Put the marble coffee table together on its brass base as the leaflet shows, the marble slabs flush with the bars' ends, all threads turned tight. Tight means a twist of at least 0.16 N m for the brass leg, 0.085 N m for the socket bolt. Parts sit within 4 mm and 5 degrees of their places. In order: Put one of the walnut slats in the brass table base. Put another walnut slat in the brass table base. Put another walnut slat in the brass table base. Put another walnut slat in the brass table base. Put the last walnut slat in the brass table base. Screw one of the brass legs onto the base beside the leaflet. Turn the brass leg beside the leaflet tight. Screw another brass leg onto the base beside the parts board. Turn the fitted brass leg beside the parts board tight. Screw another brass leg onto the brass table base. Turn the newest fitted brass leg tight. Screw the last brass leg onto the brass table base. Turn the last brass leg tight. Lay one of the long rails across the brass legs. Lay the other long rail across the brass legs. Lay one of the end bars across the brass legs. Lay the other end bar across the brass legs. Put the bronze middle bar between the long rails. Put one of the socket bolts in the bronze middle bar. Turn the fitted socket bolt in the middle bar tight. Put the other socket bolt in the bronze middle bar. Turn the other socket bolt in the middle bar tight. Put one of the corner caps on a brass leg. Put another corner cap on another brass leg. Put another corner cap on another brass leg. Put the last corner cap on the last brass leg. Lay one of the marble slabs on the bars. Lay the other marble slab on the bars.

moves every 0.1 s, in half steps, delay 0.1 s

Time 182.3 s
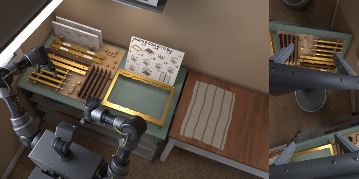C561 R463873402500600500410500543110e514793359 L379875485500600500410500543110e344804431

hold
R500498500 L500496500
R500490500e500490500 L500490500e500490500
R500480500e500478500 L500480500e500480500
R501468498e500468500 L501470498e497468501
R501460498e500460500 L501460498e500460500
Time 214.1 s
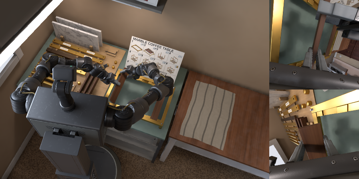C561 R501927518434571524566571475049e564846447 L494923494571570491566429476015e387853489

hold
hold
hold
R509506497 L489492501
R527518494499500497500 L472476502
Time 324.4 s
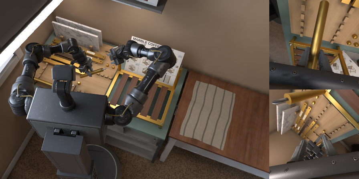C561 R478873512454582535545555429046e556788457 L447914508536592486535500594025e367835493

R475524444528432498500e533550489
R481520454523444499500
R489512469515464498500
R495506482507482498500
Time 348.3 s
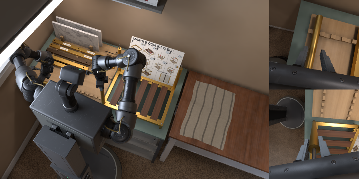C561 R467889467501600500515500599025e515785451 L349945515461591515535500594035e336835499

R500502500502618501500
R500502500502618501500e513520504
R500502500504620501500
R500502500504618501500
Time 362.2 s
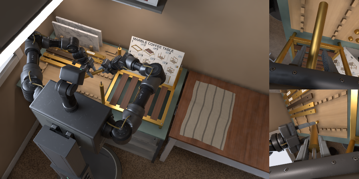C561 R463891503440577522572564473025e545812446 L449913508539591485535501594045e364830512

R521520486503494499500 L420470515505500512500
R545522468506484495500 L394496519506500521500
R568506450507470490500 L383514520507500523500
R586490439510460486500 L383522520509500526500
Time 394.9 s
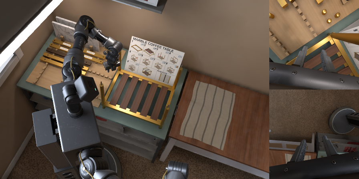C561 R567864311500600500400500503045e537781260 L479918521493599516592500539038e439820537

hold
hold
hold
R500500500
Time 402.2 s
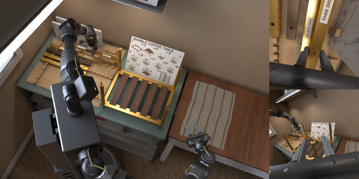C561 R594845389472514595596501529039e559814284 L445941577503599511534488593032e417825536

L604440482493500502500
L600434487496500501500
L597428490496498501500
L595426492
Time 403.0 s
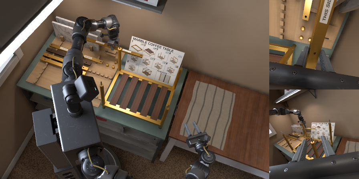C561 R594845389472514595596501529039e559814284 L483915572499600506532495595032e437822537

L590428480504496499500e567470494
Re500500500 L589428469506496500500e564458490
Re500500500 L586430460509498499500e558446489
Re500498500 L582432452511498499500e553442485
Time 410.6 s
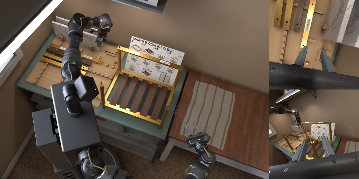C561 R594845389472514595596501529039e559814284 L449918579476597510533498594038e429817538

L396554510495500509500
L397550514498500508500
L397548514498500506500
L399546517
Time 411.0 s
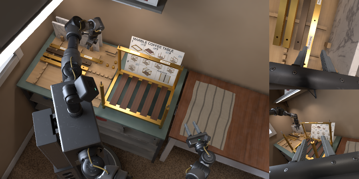C561 R594845389472514595596501529039e559814284 L430928581471595508533502594038e425822537

L398544519502502501500
L399544521
L402546520504502499500
L432550517e495540490
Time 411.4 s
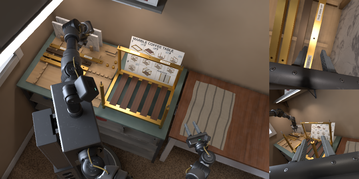C561 R594845389472514595596501529039e559814284 L407939586470595509534502594038e420828536

L462550509503502499500
L487534502
hold
hold
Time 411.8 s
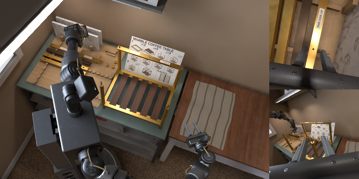C561 R594845389472514595596501529039e559814284 L402946587471595510535501594038e421834535

hold
hold
hold
hold
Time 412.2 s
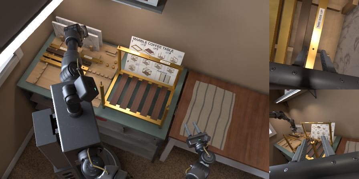C561 R594845389472514595596501529039e559814284 L402945587471595510535501594038e421834535

L501502503
hold
hold
hold
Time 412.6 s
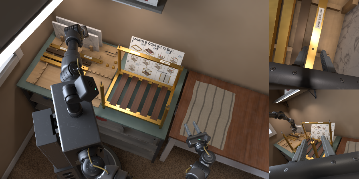C561 R594845389472514595596501529039e559814284 L402946587471595510535501594038e421835535

L498518499
L498536499
L500554500
L500558500502500501500
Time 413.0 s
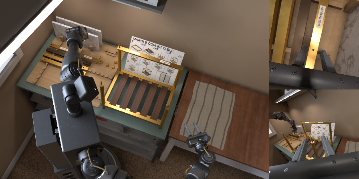C561 R594845389472514595596501529039e559814284 L402950587471595510535501594038e423838534

L498552499
L498536499
L498518499
L500506500
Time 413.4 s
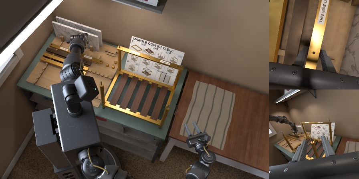C561 R594845389472514595596501529039e559814284 L402960587471595510535500594038e427852529

hold
L500500500500500500462
hold
hold
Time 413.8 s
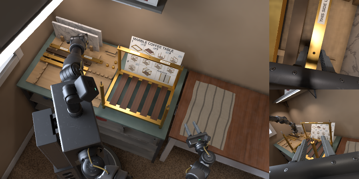C561 R594845389472514595596501529039e559814284 L402960587471595511535500594030e427853529

L500500500
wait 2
L500474500
L502444501
L509412497497494497500
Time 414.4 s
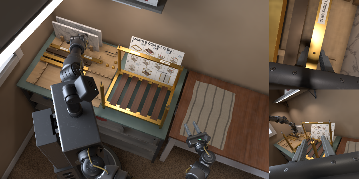C561 R594845389472514595596501529039e559814284 L402958587470595511535500594030e425846532

L526400483492488493500
L547412471485482489500
L564438463478476485500
L573456462476472482500
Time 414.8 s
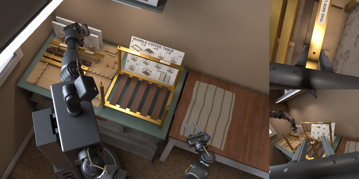C561 R594844389471514595596501529039e559814284 L407942585474596504529504596030e420831535

L576458463476472482500
L577456461476474482500
L575454460476474482500
L575452460476472482500
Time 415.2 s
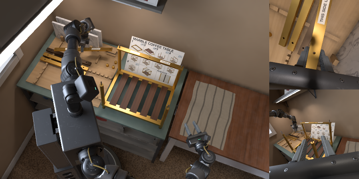C561 R594845390472514595596501529039e559814284 L422934577487598484511518598030e422828536

L577452461474474482500
L578452465474474482500e527492502
L578450465475474480500e520492504
L573446466475474480500e516492503
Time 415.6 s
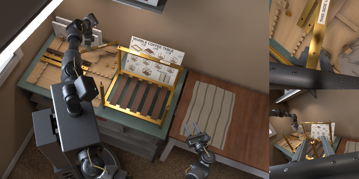C561 R594845389472514595596501529039e559814284 L437925570504594467496534594030e427827537

L573444468475476480500e518492502
L572440470475478480500e520490502
L572438470474478482500e514486502
L569434473472478481500e508480502
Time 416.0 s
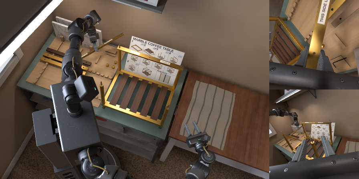C561 R594844389472514595596501529039e559814284 L451914563524585453486551585030e430825537

L569428473470478480500e505478504
L565424474471482478500e497476501
L563418473470482480500e492474500
L561412473470484480500e485472502
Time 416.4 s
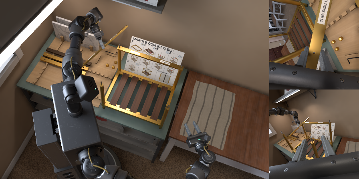C561 R594845389472514595596501529039e559814284 L467898558544568441482571569030e430819537

L561404473469486480500e481472500
L560398468469488480500e477474499
L557394465470492482500e475474499
L557394459471498485500e475472499
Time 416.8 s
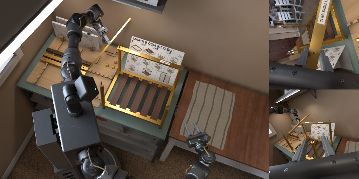C561 R594845389471514595596501529039e559814284 L479879552558548434485586549030e425814537

L555400452474504490500e482476498
L556410442479510493500e492480500
L555424429485518500500e499482502
L553440416492524504500e506484500
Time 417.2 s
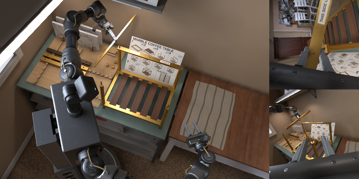C561 R594844389471514595596501529039e559814284 L490860542557533425492594534030e423809537

L550458405500528508500e511490499
L540472397507530513500e511490499
L534484391514532515500e515488498
L525490391519530514500
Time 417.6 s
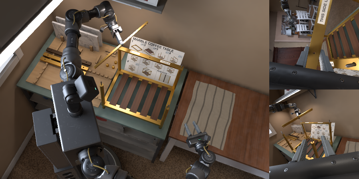C561 R594845389471514595596501529039e559814284 L499853525541536416492593535030e425808537

L520494393521530515500
L517498398525528514500
L516498407527528513500
L515498412528526511500
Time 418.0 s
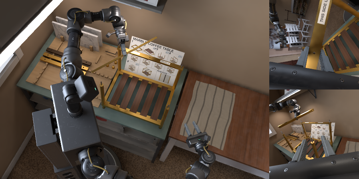C561 R594845389471514595596501529039e559814284 L504852502516554417491584553030e432804537

L515498419530524511500e561460492
L515498425530524511500e568456490
L516498429531524509500e576452484
L516500436531522509500e580454479
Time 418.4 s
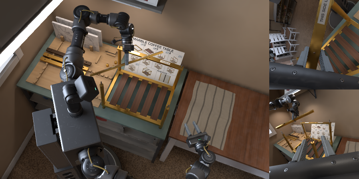C561 R594845389471514595596501529039e559814284 L506852487500569427494572569030e441797536

L515500438533522508500e584452472
L515502440531522508500e588452465
L516504442532522506500e591452457
L515506444532522506500e593454449
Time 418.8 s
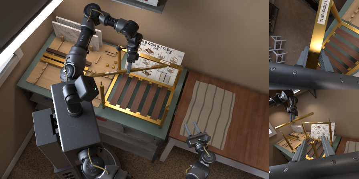C561 R594845389472514595596501529039e559814284 L510853475485583446502555584030e458788530

L517510447534522504500e596456440
L518512447534522504500e595452429
L518514447532520504500e591444415
L518514449532520504500e587448408
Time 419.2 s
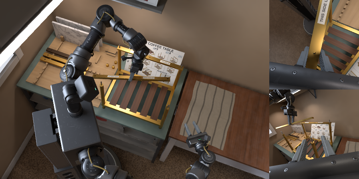C561 R594845389472514595596501529039e559814284 L513856464475592470514534593030e478779518

L518514449533520502500e588460399
L518516449533522502500e584468392
L517520453533520502500e575464379
L513530464525516501500e560482401
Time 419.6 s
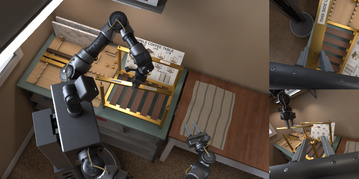C561 R594845389472514595596501529039e559814284 L517860453471596496527512596030e496770498

L509536478515508500500e542506440
L502528492506504500500e524514476
Le509506492
hold
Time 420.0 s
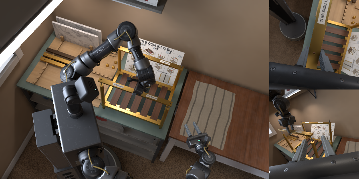C561 R594845389472514595596501529039e559814284 L519867448470595511534500594030e506770484

hold
hold
hold
L501496498
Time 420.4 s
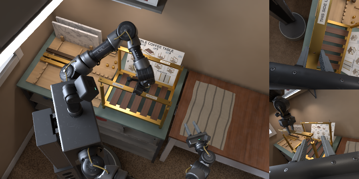C561 R594845389471514595596501529039e559814284 L519867448471595511534500594030e505770484

L499496497
hold
hold
hold
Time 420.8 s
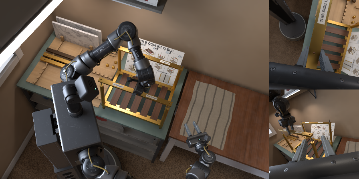C561 R594845389472514595596501529039e559814284 L519867448471595511534500594030e506770483

hold
L500504500
L499512502
L499516502
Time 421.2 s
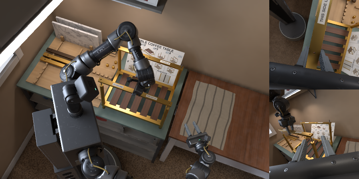C561 R594845389472514595596501529039e559814284 L519867447471595511534500594030e506770484

L497516501499500502500
L498520499
L498526499
L500534500
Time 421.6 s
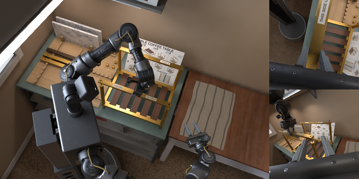C561 R594845389472514595596501529039e559814284 L519871448470595511534500594030e507773484

L500540500
L500534500
L498522499
L499508497e503502499
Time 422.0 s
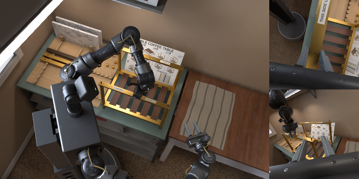C561 R594845389472514595596501529039e559814284 L519880448470595511534500594030e510780484

Le501498498
hold
hold
hold
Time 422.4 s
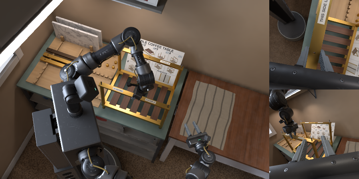C561 R594845389472514595596501529039e559814284 L519880448470595511534500594030e511780484

L499502502498500499511
hold
hold
hold
L503490499
